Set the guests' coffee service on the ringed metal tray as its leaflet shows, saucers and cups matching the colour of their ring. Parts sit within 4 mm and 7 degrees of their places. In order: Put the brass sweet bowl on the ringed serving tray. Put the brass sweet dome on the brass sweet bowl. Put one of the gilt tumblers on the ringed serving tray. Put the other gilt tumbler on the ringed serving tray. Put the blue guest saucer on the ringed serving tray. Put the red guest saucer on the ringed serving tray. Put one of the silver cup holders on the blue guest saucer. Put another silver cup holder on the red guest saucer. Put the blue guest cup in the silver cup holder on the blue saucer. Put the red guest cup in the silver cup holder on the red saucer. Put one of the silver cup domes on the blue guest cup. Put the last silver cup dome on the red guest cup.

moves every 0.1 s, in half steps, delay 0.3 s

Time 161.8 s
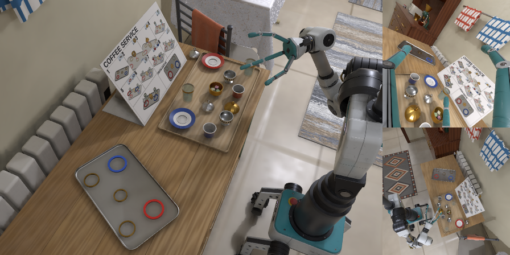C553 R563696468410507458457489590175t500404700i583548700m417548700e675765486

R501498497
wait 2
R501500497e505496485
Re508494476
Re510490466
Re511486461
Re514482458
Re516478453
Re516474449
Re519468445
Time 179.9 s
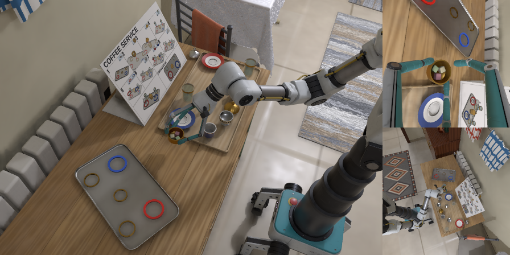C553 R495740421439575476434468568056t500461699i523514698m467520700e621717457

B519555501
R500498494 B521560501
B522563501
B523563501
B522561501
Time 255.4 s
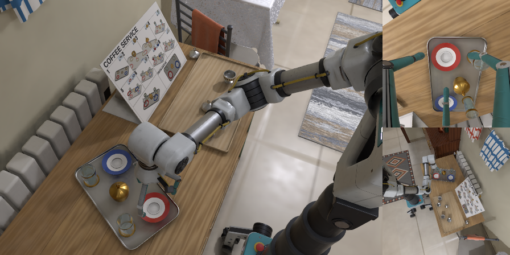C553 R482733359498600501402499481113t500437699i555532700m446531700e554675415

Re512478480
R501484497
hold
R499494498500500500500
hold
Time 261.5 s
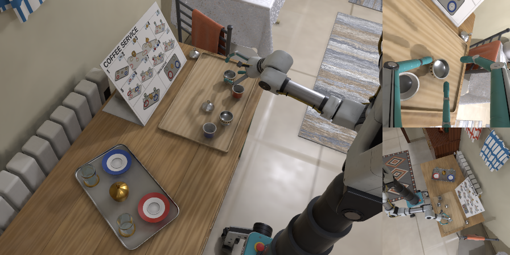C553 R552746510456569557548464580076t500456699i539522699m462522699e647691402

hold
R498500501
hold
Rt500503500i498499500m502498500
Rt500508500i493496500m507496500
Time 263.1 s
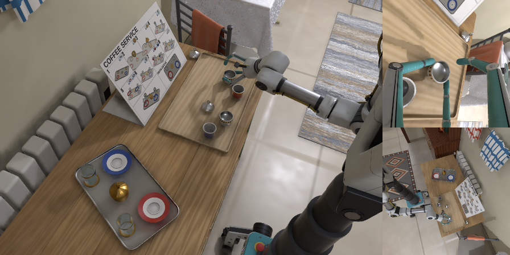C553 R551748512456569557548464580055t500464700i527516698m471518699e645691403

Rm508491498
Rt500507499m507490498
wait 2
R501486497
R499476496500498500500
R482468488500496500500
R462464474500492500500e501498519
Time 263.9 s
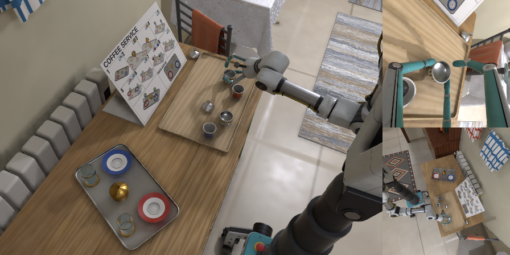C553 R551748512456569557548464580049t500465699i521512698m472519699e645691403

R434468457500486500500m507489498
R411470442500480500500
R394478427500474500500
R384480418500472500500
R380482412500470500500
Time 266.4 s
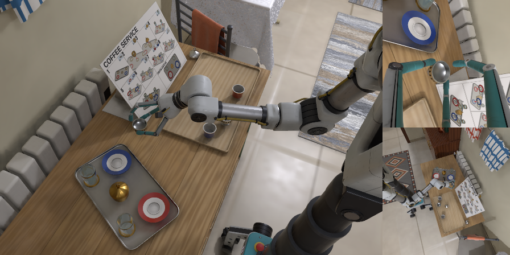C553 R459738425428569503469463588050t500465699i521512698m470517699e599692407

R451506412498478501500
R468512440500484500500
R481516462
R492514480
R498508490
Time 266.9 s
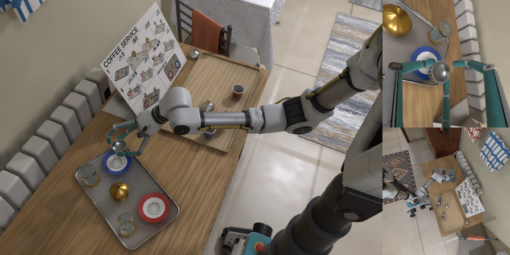C553 R446739405428569491455464581050t500465699i521512698m470517699e590690405

hold
hold
hold
R501504497
R501512497
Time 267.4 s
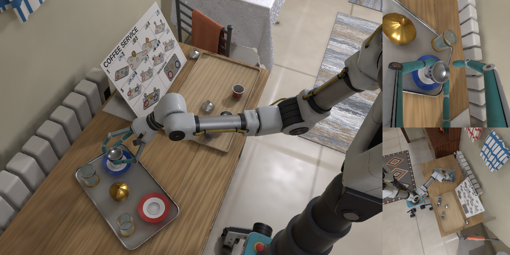C553 R444742400429569488451464579050t500465699i521512698m470517699e587689404

R503518497
R503520497
R503518497
R501514497
R501510497
R501506497t500506499m507493498
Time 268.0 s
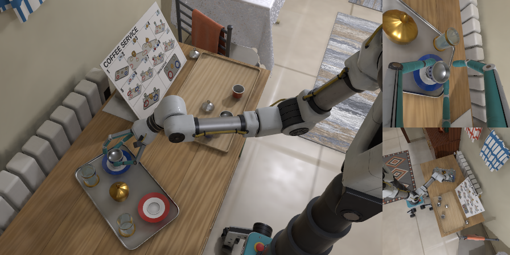C553 R444745400429569488451464579050t500465699i521512698m470517699e587689403

R501502497t500502500m502498500
Rt500499500m499500500
Rt500498500i501501500m498500500
Rt500498500i502501500m498500500
Rt500498500i503502500m498501500
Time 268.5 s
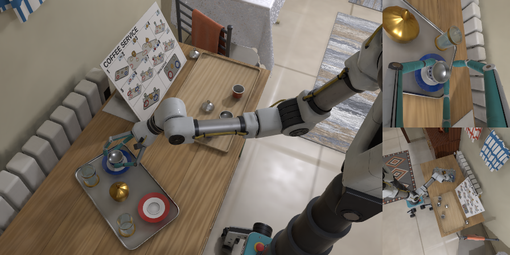C553 R444747400429569488451464579050t500464699i521512698m470518700e587689403

Rt500495500i507504501m495502500
Rt500493500i513508501m494503500
Rt500496500i512507501m496502500
Ri509505501
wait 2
R509490501
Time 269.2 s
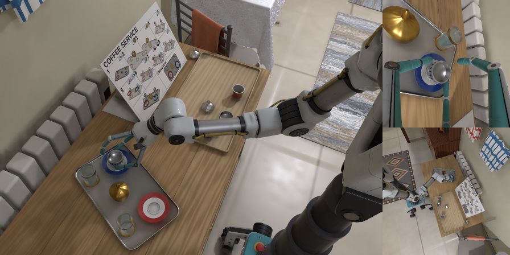C553 R444747400429569488451464579071t500456699i535520699m463521700e587689403

R518482502
R532468505
R549458509t500499500i501501500m499501500
R573454521500504500500
R597460533499508498500
R616468545499512498500e610516528
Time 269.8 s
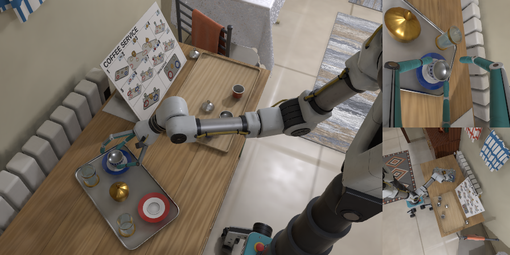C553 R447744401429569488451464579073t500457699i537521699m463521700e591690404

R630476552501512497500
R636482556501514497500
R639484559501514497500
R641486559501514497500
R642488561501516497500
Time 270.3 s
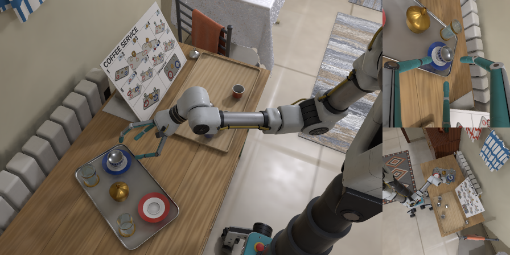C553 R467738409429570492456464582075t500456699i538522699m462522700e611693409

R641492559499516498500
R641494559499516498500
R639494559499514498500
R639494559501514497500
R640496561501516497500
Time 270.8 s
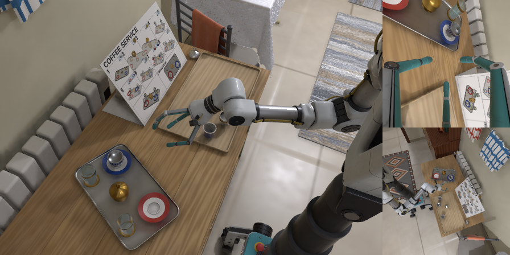C553 R491736420430571499463465586075t500456699i538522699m462522700e632692411

R640496561501516497500e628442504
R640498561501516497500
R640500561501516497500
R635502559501516497500
R625504556501514497500
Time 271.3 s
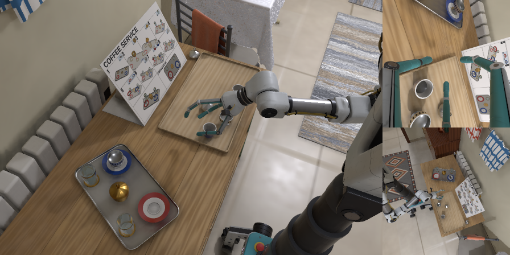C553 R521736434431572506472466590075t500456699i538522699m462522700e662682412

R607504548501512497500
R590506542499510498500
R565508530499508498500
R545510523
hold
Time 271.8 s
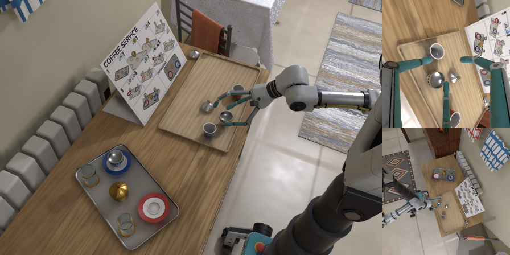C553 R545737446433573512480466592075t500456699i538522699m462522700e681670410

hold
R503500501502502499500
hold
hold
hold
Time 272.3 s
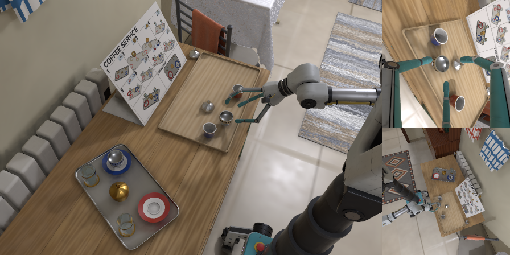C553 R553738450434573514482466592075t500456699i538522699m462522700e685666409

R487512499
R475524501
R465534503
R461538505
R465534505
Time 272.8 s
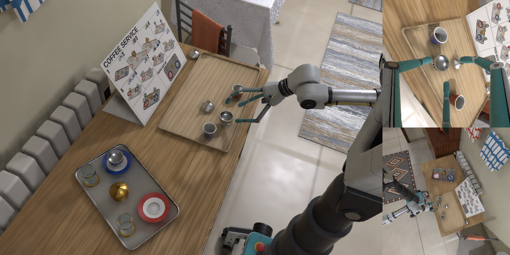C553 R552739451434573515483466592075t500456699i538522699m462522700e683668408

R469530503
R477524502
R482518503
R486512501
R490510502
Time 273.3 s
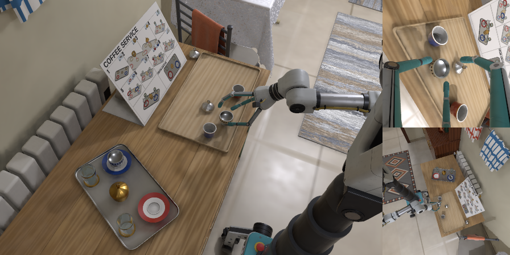C553 R546745451434573515483466592075t500456699i538522699m462522700e677673409

hold
hold
hold
Rt500503500i498499500m502498500
Rt500508500i493496500m507496500
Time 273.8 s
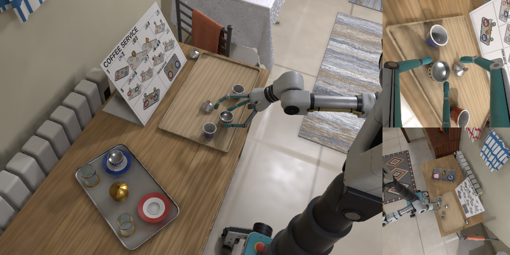C553 R543749452434574515483466592075t500456699i538522699m462522700e674675409

Rt500501500i498499500m502499500
Rt500505500i492496499m508496499
Rt500502500i498499500m502499500
Rt500505500i496498500m504497500
Rt500501500i500500501m500499500
Rt500504499i494496499m506496499
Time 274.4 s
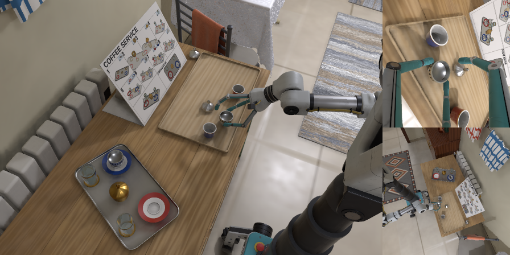C553 R543749452434574515483466592062t500461699i532519699m468519699e674675409

Rt500506499i492495498m509494498
hold
Rt500508499i495497499m509493498
Ri497498500
Rt500508499m507492498
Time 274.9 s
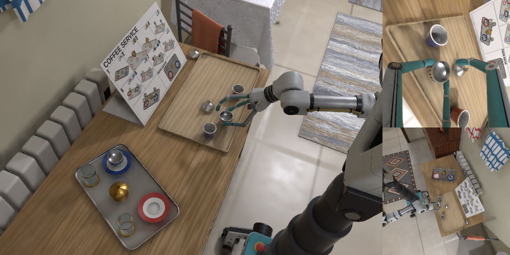C553 R543749452434574515483466592052t500464699i524514698m471518699e674675409

Rm507491498
hold
R499496498
R499488498m506490498
R499476496
R496456495
R490438491498498501500e509484529
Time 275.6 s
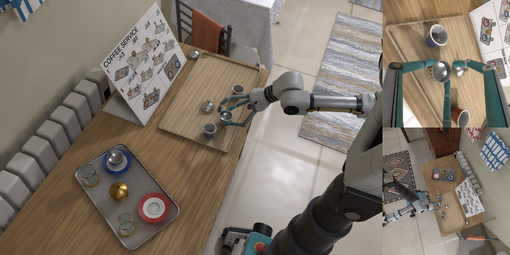C553 R543748452434574515483466592048t500465699i520512698m472519699e674675409

R474420478498496501500e501486536
R455412462499492498500e486496540
R432416441499488498500
R413426425500482500500
R403442411500480500500
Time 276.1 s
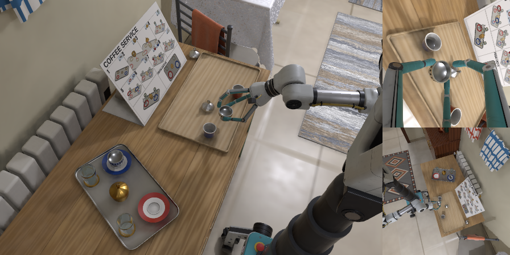C553 R541739451434573514482466592049t500465699i520512698m472518699e675674411

R398456403500478500500m506489498
R396470394500476500500
R398480392500476500500
R401490389500474500500
R404496385498474501500
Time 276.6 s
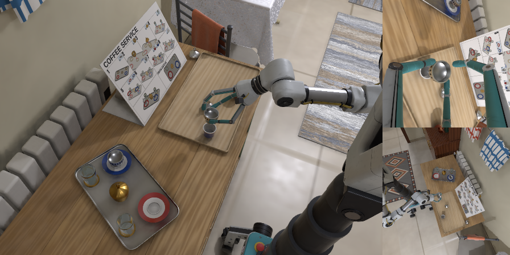C553 R522726433433574505470466589049t500465699i520512698m471518699e661681416

R408502381498474501500
R411508378498474501500e409530488
R415512376500474500500e412528483
R419516375500474500500e412524478
R423520373500474500500e417520474
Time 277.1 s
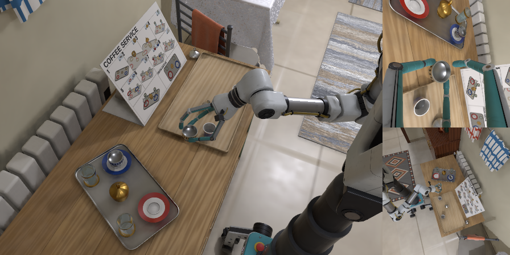C553 R504726410433574494455467583049t500465699i520512698m471517699e642689414

R426524372500474500500e420518471
R432528370501474502500
R438532370501472502500
R447534370500474500500
R456536377498476501500
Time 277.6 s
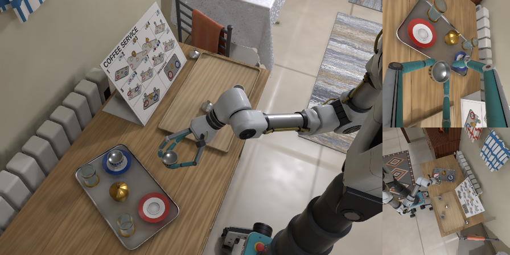C553 R489731385435574483442467574049t500465699i520512698m471517699e625693408

R465536393498480501500
R475534413500482500500
R485532439500488500500
R494528462
hold
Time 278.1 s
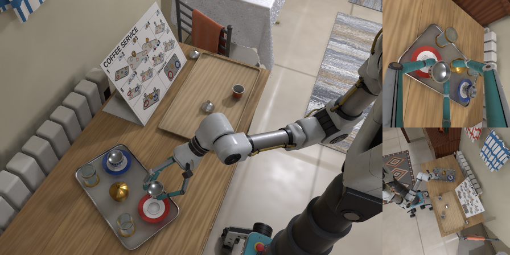C553 R481738363438574473431467565049t500465699i520512698m471517699e614695400

R501510491
hold
hold
hold
hold
